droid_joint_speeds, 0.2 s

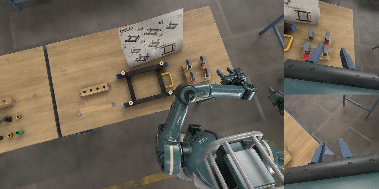R joints 84 100 -72 138 -118 75 62, 393 -421 1060, 64 -25 -73, -36 -93 0, 38. L joints 110 -11 -97 82 -115 95 104, 501 -115 1096, 73 16 -67, 22 -98 0, 50. Torso joints 387. Base. Camera 196 344 1990, 17 0 -98, 2 -100 0

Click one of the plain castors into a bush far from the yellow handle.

[0.00, 0.00, 0.00, 0.00, 0.00, 0.01, 0.00, 0.65, -0.04, 0.01, -0.04, 0.05, -0.03, -0.01, 0.06, 0.55, 0.000, 0.000, 0.000, 0.00]
